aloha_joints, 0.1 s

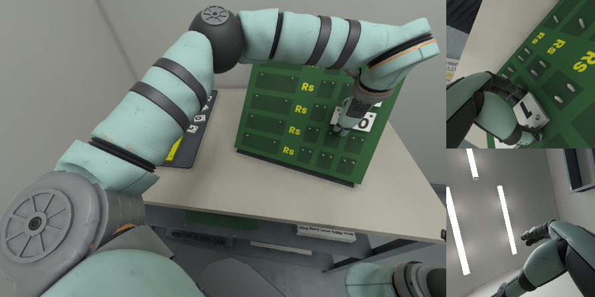R joints 10 11 -36 132 -134 -68 -128, 289 -113 315, 15 44 89, 5 -90 44, 81, tips 13 -10 103, 18 89 104, 3 90 105. L joints 113 36 -93 76 -109 91 48, 604 59 158, 75 16 -64, 63 14 77, 48, tips 13 -9 105, 17 -70 105, 3 -70 105. Torso joints 214. Base. Head 39 42. Camera 141 52 483, 46 47 -75, 62 -78 -10
[1.978, 0.628, -1.617, 1.335, -1.900, 1.597, 0.840, 0.60, 0.013, -0.009, 0.105, 0.017, -0.070, 0.105, 0.003, -0.070, 0.105, 0.176, 0.195, -0.626, 2.296, -2.340, -1.191, -2.232, 1.00, 0.013, -0.010, 0.103, 0.018, 0.089, 0.104, 0.003, 0.090, 0.105, 0.214, 0.000, 0.000, 0.000, 0.680, 0.733]

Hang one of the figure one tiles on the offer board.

[1.984, 0.635, -1.615, 1.354, -1.901, 1.601, 0.851, 0.66, 0.013, -0.007, 0.105, 0.017, -0.072, 0.105, 0.003, -0.072, 0.105, 0.176, 0.196, -0.627, 2.296, -2.340, -1.191, -2.232, 1.00, 0.013, -0.010, 0.103, 0.018, 0.089, 0.104, 0.003, 0.090, 0.105, 0.214, 0.000, 0.000, 0.000, 0.679, 0.733]
